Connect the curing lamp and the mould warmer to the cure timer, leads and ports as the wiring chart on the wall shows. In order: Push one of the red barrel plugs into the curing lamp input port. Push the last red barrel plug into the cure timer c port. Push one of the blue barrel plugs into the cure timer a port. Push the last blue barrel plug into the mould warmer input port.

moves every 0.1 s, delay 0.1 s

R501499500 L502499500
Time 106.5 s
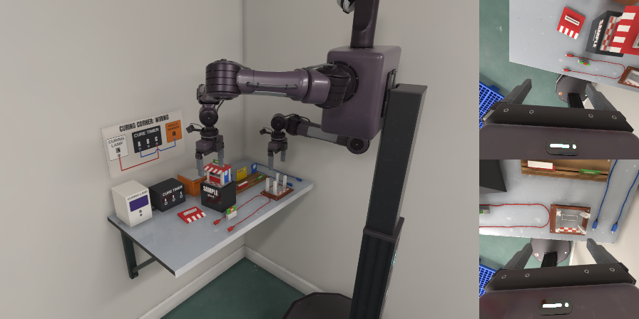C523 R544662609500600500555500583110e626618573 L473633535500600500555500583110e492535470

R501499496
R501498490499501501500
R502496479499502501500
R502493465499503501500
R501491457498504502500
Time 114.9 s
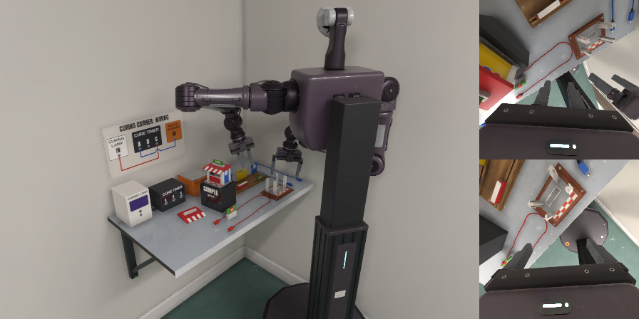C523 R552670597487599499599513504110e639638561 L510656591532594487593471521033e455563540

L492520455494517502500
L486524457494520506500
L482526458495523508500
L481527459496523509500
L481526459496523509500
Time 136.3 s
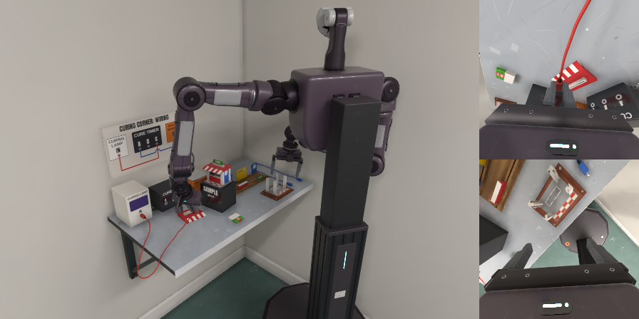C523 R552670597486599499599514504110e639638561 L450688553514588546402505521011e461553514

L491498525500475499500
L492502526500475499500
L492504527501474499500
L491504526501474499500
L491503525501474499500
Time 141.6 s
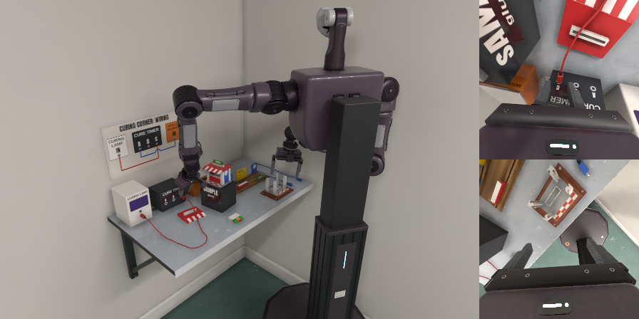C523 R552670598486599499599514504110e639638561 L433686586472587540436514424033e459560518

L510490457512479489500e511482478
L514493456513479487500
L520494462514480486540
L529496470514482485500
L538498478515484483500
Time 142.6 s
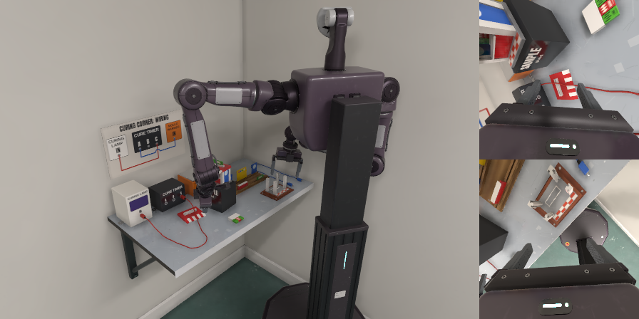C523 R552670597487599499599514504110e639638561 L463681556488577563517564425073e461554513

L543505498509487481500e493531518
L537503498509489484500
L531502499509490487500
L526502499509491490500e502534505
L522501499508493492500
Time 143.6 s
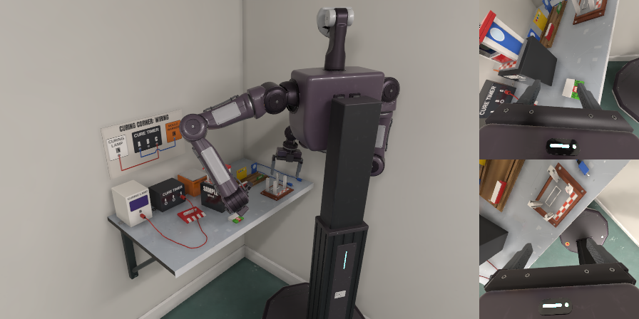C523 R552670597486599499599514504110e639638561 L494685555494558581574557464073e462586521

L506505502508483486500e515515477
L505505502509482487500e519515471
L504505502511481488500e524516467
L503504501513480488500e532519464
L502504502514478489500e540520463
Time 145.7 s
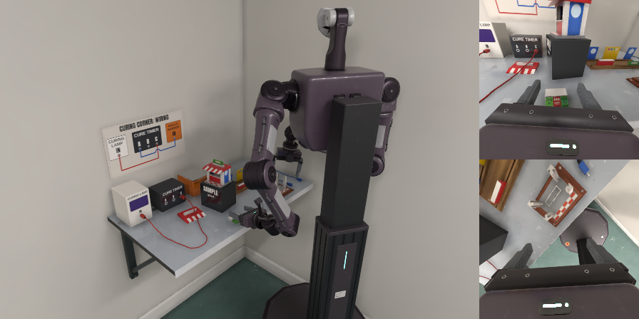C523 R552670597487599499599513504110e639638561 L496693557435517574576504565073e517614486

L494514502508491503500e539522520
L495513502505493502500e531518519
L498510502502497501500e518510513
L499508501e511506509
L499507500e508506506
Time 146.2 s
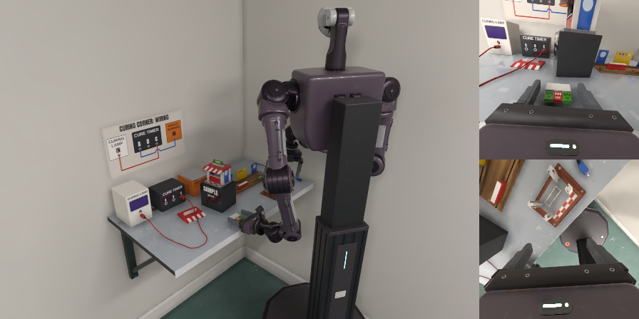C523 R552670597486599499599514504110e639638561 L494700558427508568569500573073e534623495

L500503500501500500500
hold
hold
L501500500499500500497
hold
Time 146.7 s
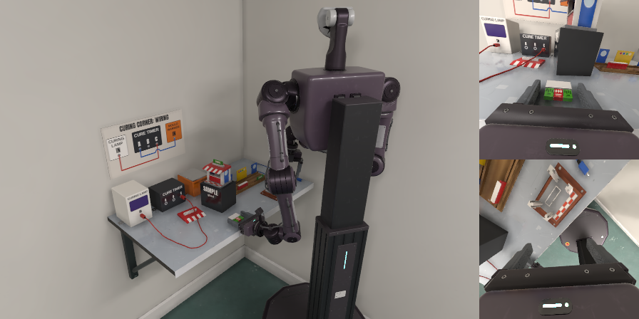C523 R552670597486599499599514504110e639638561 L494701559427507568569500573073e536624497

hold
L500499499500500500497
hold
L501499500501500500497
hold
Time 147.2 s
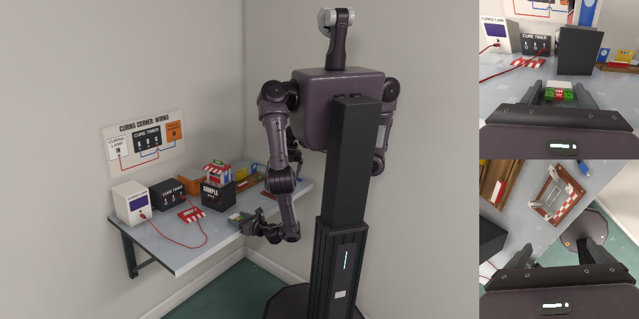C523 R552670597486599499599514504110e639638561 L493701558427508568569500573065e536624496

L501500500500499501497
hold
L501499500500500500497
hold
L500500499500500500497
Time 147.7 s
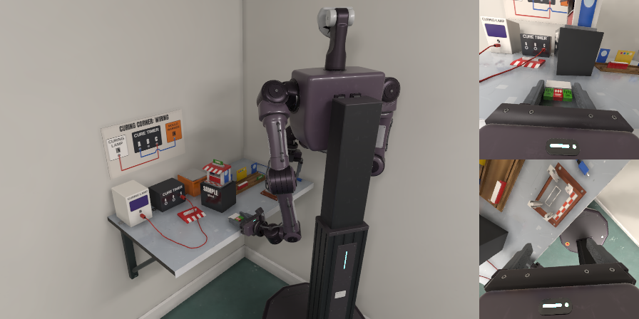C523 R552670597486599499599514504110e639638561 L494701559427507568568500573059e536624497

hold
L501499500500500500497
hold
L501499499500500500497
hold
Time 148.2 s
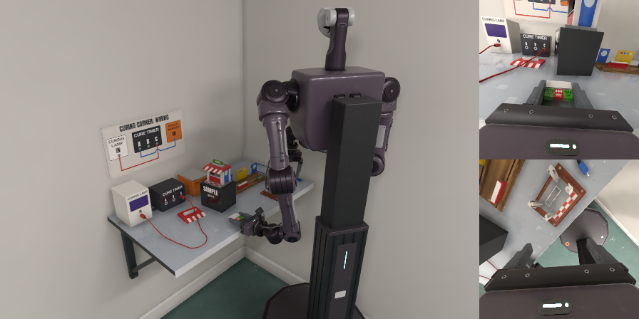C523 R552670597486599499599514504110e639638561 L493701559427507568568500573051e536624497

hold
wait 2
L501496500
L500491500
L499485500499501498500e491485481
L498482501497502496500e482478474
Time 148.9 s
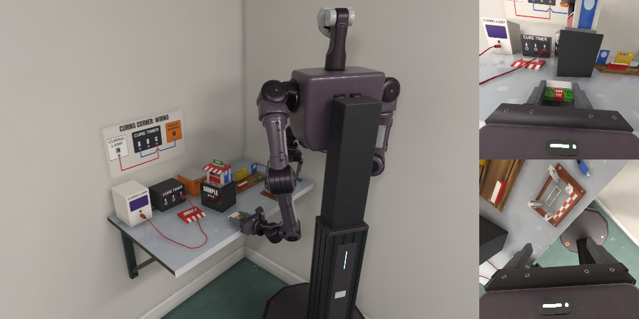C523 R552670597486599499599514504110e639638561 L493699559427507568568500573051e535623495

L497485501494504491500
L495489502492507486500
L495490503489509482500
L495489503487509481500
L496489503487510482500e438455496
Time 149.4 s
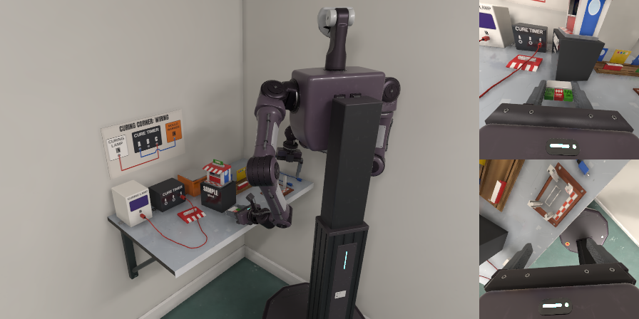C523 R552670597486599499599514504110e639638561 L491692560438531572574494567051e516605480

L497490504488510484500e430459513
L498491504490509486500e426466532
L498493502490507488500e431471545
L498495501488505490500e443473549
L500498500486503491500e454474550
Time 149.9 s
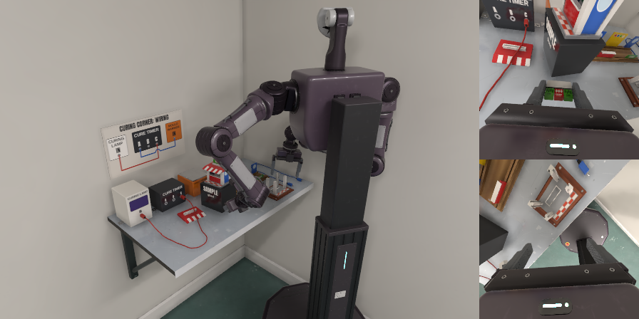C523 R552670597486599499599514504110e639638561 L489688561464562569581485556051e478584491

L504503499483500491500e463478552
L506506498480497491500e471479552
L505506497481496493500e479479545
L505505497484496494500
L505504497486496494500
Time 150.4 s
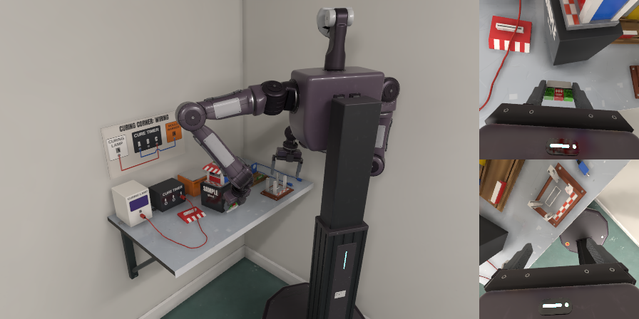C523 R552670598486599499599514504110e639638561 L490689560476586544578490562051e460571517

L505504497487496494500e492481525
Re499500500 L504503497489497494500e496484515
L504503498490497494500
L504503498490496494500
L505503497490496494500
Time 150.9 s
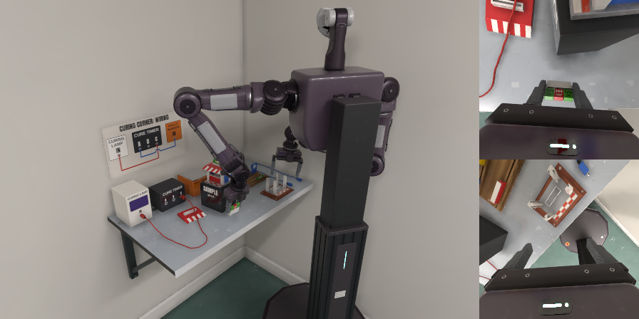C523 R552670597487599499599513504110e639638561 L492692559484596522573497568051e456563528

L504503498490497494500
L503504499490497493500
L500507500490498491500
L498510501491499490500
L498508501493500492500
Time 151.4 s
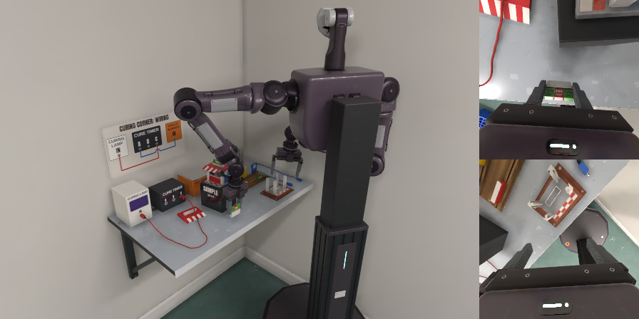C523 R552670597486599499599514504110e639638561 L493695559496600502569501573051e457566526

L499505501495500495500
L500502500498500497500
L501500499
hold
hold
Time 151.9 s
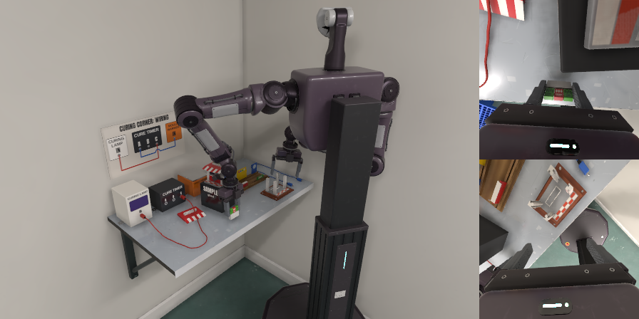C523 R552670597486599499599514504110e639638561 L492697559505600495569500573051e458571523

L501502499
L502504499
L502505499
L501504499
L501503499
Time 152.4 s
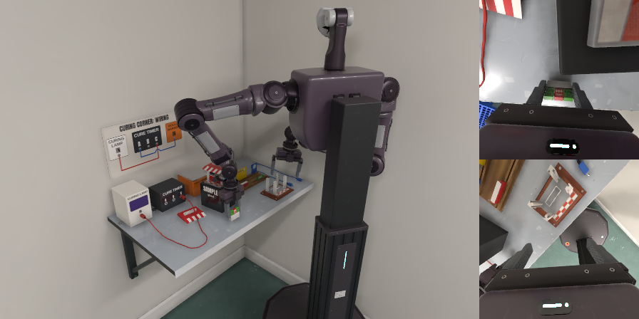C523 R552670597487599499599514504110e639638561 L492699559505600495569500573051e458573522

hold
L501500500
L501500500
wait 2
L501500500500499500518
hold
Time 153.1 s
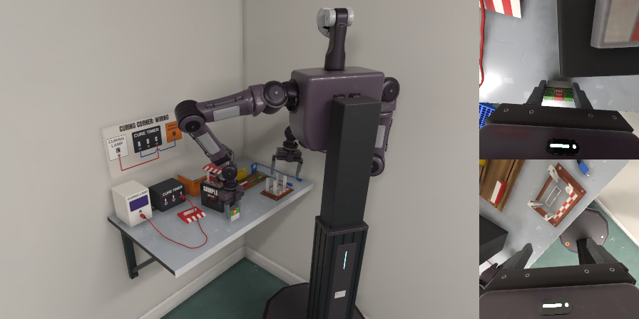C523 R552670597486599499599514504110e639638561 L492700559505600495569500573051e459574521

hold
hold
hold
hold
L501497499
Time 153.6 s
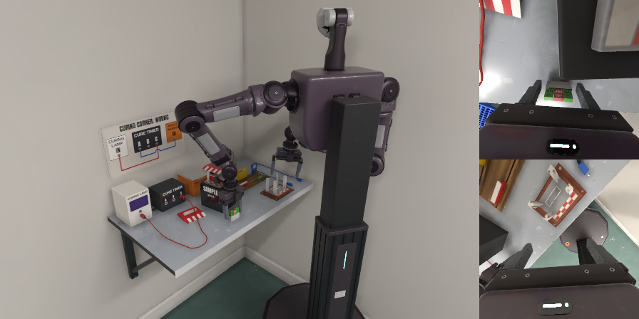C523 R552670598486599499599514504110e639638561 L492700559505600495568500573069e459575521

L502492498
L503485498
L503478498
L505473499
L507472502501500501500
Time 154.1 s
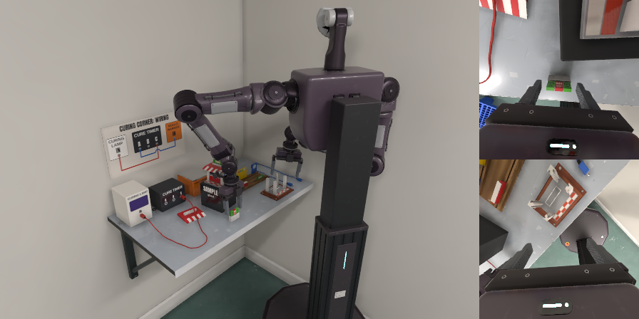C523 R552670597487599499599514504110e639638561 L493693559505600495568500573069e457567526

L511476512502500501500
L517481525503499501500
L520485532503498501500
L520488533503498501500
L519490534503498501497
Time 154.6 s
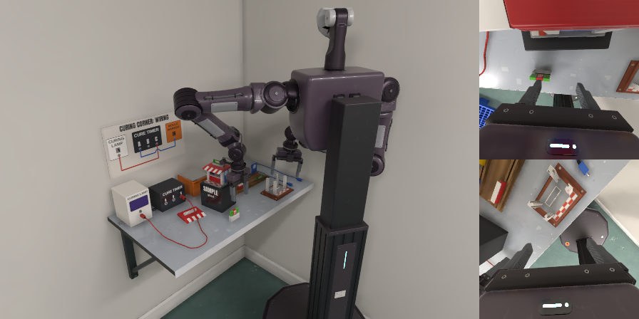C523 R552670597487599499599514504110e639638561 L501682570504600499567498575069e457565527

L520490535504498501500
L521488538503499499500e517558510
L520488539501501497500e509540527
L517488539500503494497e503521536
L514487539499505492500e499509538
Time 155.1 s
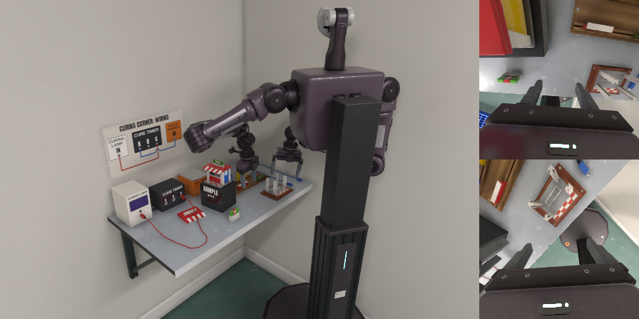C523 R552670597486599499599514504110e639638561 L511676591507600504566492575063e464596527

L514485539499506490497e499503540
L515485540498507490500e498498542
L515484542498507489497e500493546
L515483545498508489500e502490547
L519485544498508490497e506490549
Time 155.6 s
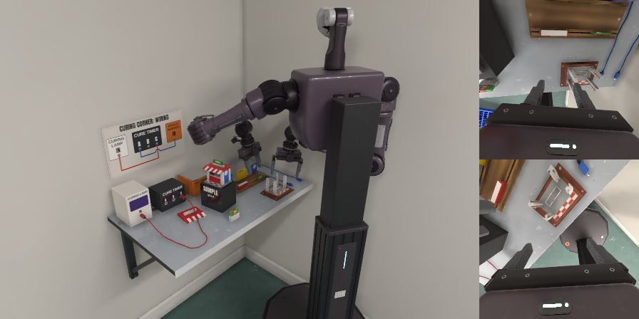C523 R552670597487599499599514504110e639638561 L519668614526596498572482567057e464597550

L524488540497507493500e511491550
L531495532496505497497e517492551
L540503523496504502500e524495550
L546508517497503506497e530495550
L549510515497503508500e536490552
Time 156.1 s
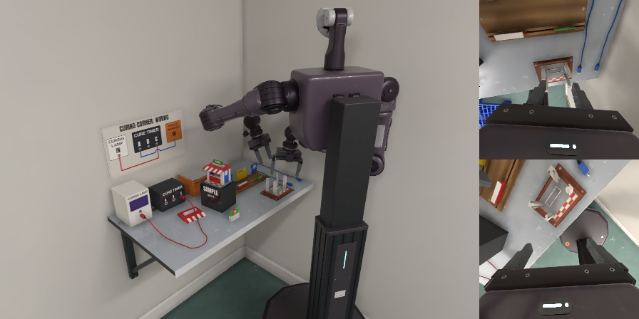C523 R552670598487599499599513504110e639638561 L535666632531594488578482560048e472593578

L548511514496503508497e542486551
L547512514496503508500e548482548
L540515511497503508497e549482540
L531520505497502508500e548491530
L522526499497501507497e542501519
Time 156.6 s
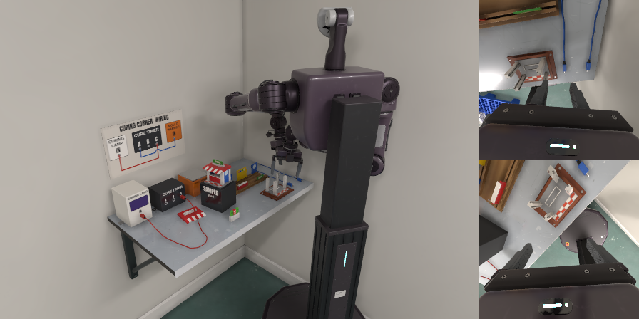C523 R552670598486599499599514504110e639638561 L559674639515597479583499556042e496585604

L515530495497501507500
L509527494498501506497
L506519495499501504500
L503510496500501502497
hold
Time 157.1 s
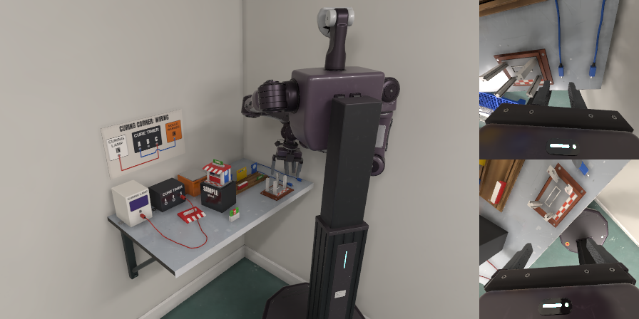C523 R552670598486599499599514504110e639638561 L566688638505597474583511554033e514589610

L500500498500500500497
hold
L501499499500500500497
hold
hold
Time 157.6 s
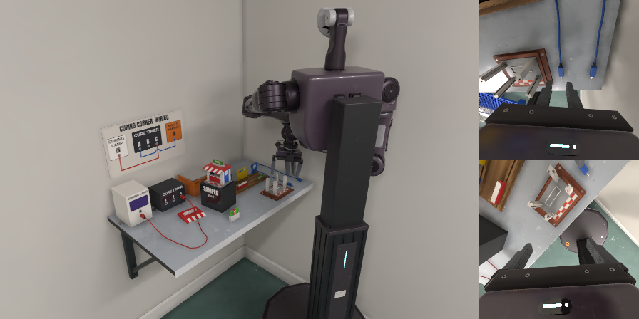C523 R552670598486599499599514504110e639638561 L566688637504597474583511554027e515589610

hold
hold
hold
L499500498
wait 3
L500507498
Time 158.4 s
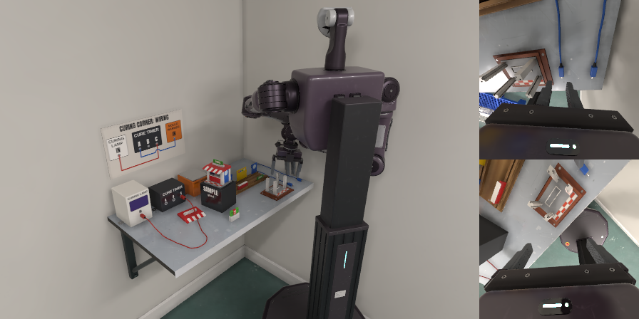C523 R552670598486599499599514504110e639638561 L566688637504597474583511554027e515589610

L500515498500500499500
L500521498501501498500
L500522498
L500520497501500499500
L500516498
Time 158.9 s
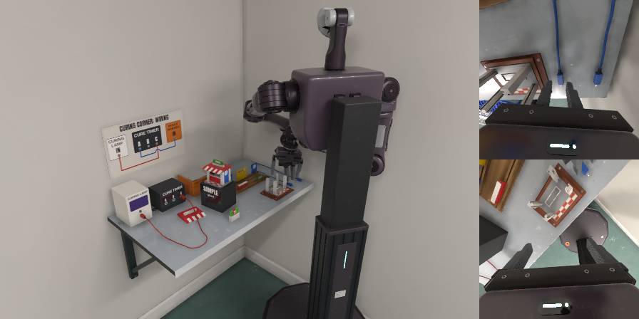C523 R552670598486599499599514504110e639638561 L566698637506597475584509553027e517594608

L500511499
L501507499
hold
hold
L500499500500500500472
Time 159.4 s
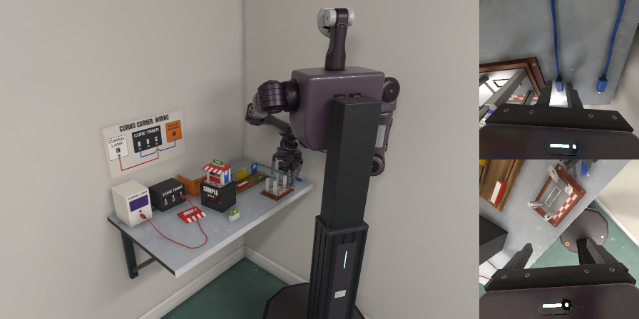C523 R552670598486599499599514504110e639638561 L566703636506597475584508554027e519597607

hold
hold
hold
hold
hold
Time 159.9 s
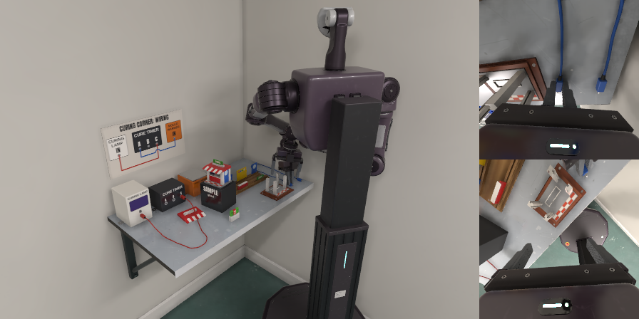C523 R552670598486599499599514504110e639638561 L566703636506597475584508553012e519597607

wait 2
L500497499
L500493499
L499486501501501499500
L499478502502502499500
L498468506504503499500e483481504
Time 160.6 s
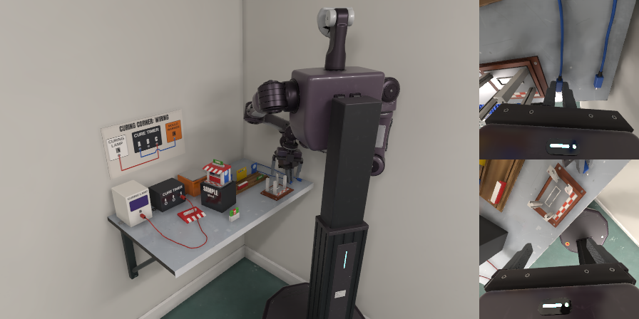C523 R552670598486599499599514504110e639638561 L566698637507597476585507553012e517596608

L498460511506505497500e480476505
L497455515507507496500
L497452517508508496500
L497451518509508496500
L497451518509508495500
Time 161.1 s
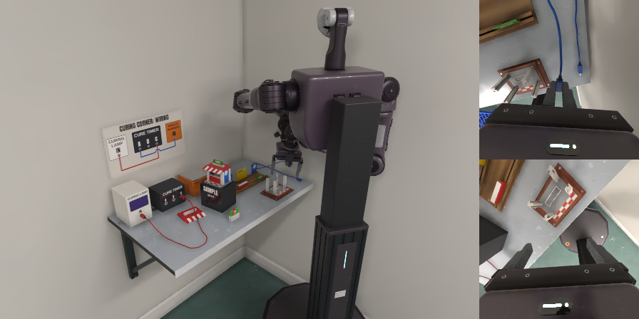C523 R552670598486599499599514504110e639638561 L564675645511599488590495543012e505583609

L497450518508507495500e482474497
L497450518508507495500e485474497
L496450517509506495500e484477495
L494450516509505496500e484471494
L492450514510504497500e485467491
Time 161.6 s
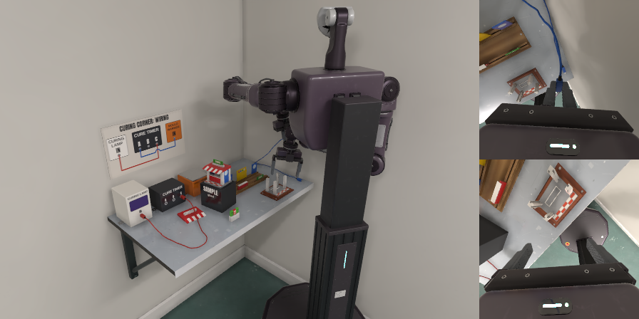C523 R552670598486599499599514504110e639638561 L562647655520598503594480529012e494569606

L490449513511502498500e482470488
L488449511512500499500
L487449510512499499500
L487450510512499499500
L487449511512499500500
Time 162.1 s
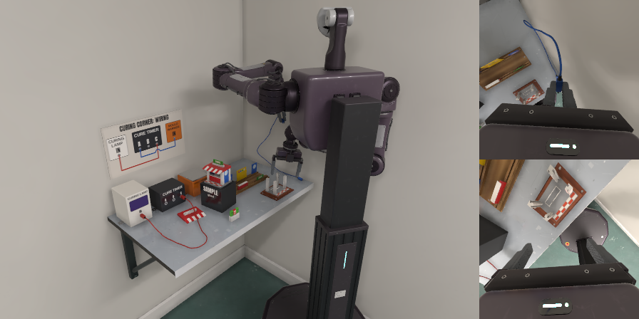C523 R552670597486599499599514504110e639638561 L555619663523594524593472521012e484555599

L487449511513498500500e489480485
L487449511513498500500
L487448510512498499500
L487448510512498499500
L487450510512498499500
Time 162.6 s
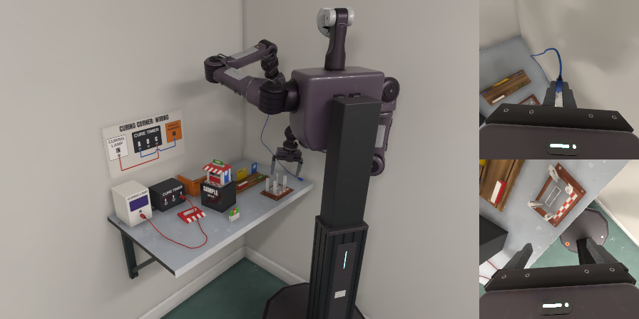C523 R552670597486599499599514504110e639638561 L547591669523585547592466517012e477545591

L488452509511498499500e495486487
L489456508510498499500
L491461507509498499500
L492466507508498499500
L494469506507498500500
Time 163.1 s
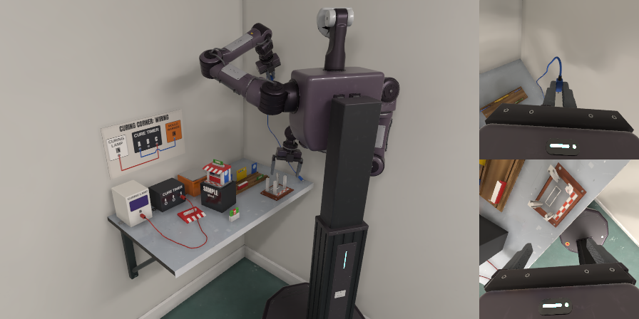C523 R552670597486599499599514504110e639639561 L540567674523574563591461513012e474539584

L494471505507498500500
L494471505507498499500
L493471505507498499500e499493494
L493472504507498499500
L494471504507499499500
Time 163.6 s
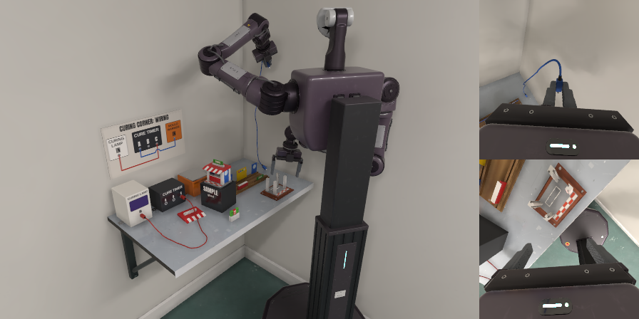C523 R552670598486599499599514504110e639639561 L535551678521565573590458512012e473535581

L495471505506499499500
L494471505506498499500
L494471504507498499500
L494471504507498499500
L493471504506498499500
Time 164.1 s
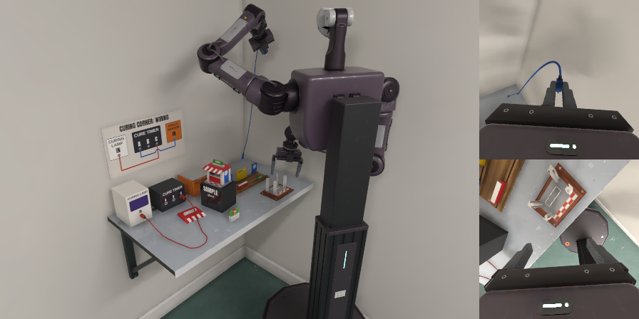C523 R552670598486599499599514504110e639638561 L531536681520555581589455509012e473533579

L491474500506498500500e500493494
L488478496505499501500
L483484489504500502500
L477490483503501503500
L473494479503502504500
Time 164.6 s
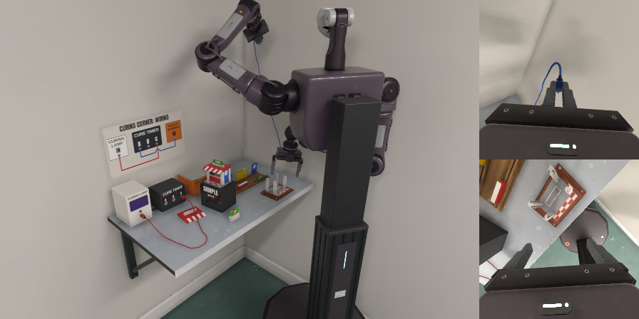C523 R552670598486599499599514504110e639638561 L523524679518548586589455506012e472531574

L471497476502502505500
L471498474502502505500
L472497475502502505500
L472498475501502505500e489509474
L472498475502502505500
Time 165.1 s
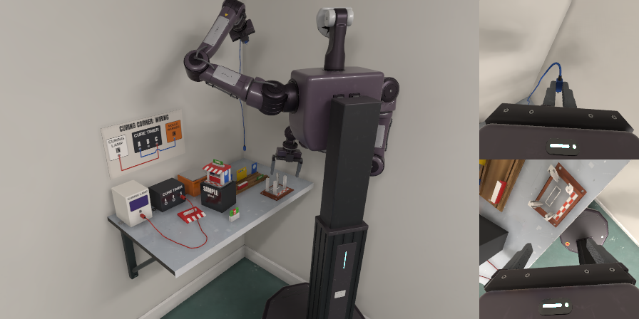C523 R552670597486599499599514504110e639638561 L506523666517546587593463501012e463537561

L471498475502502505500
L471498475502502505500
L474498478502502505500
L479498481502502504500
L487498486501501503500
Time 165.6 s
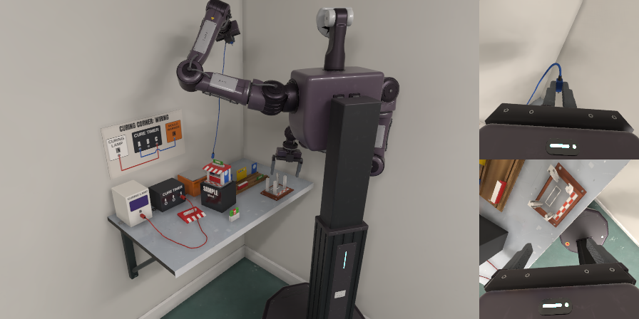C523 R552670597487599499599513504110e639638561 L490522653517544588596472496012e458544547

L493498491
hold
L501499499
hold
hold
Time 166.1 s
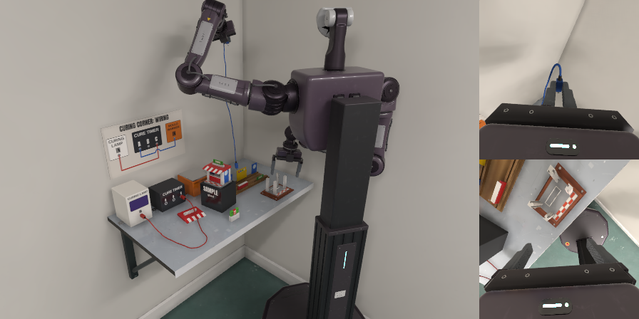C523 R552670598486599499599514504110e639638561 L486522650517544588596474495012e457546544

hold
hold
L503499499
L504498499
hold
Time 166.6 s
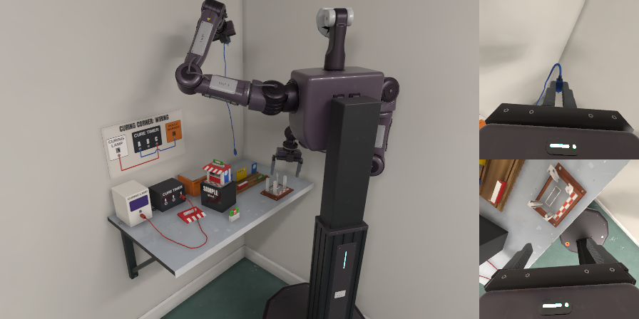C523 R552670597487599499599514504110e639638561 L486522650517544588596474495012e457546544

hold
hold
hold
hold
hold
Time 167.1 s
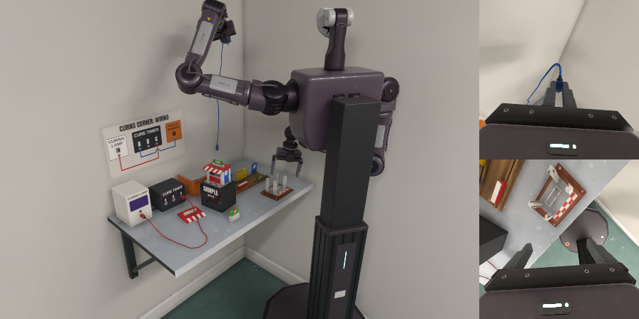C523 R552670597487599499599514504110e639638561 L486522650517544588596474495012e457546544

hold
hold
hold
hold
hold
